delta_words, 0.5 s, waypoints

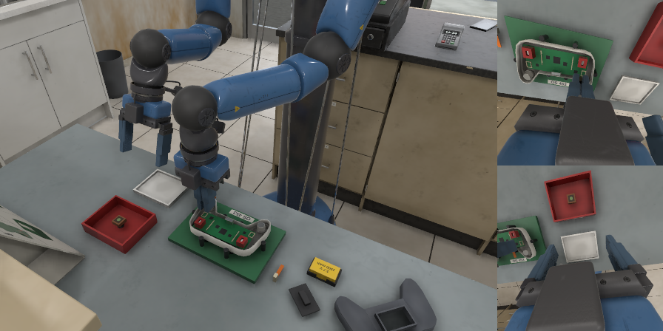R -234 486 628, -17 94 -30, -87 0 49, 94. L -89 531 519, 1 100 0, -87 1 49, 6. Base. Camera 1472, 0 64 77, 100 0 0

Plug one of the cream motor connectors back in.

R right 0 L left 6 down 11 away 3 tipaway 0 close 6 B500500500
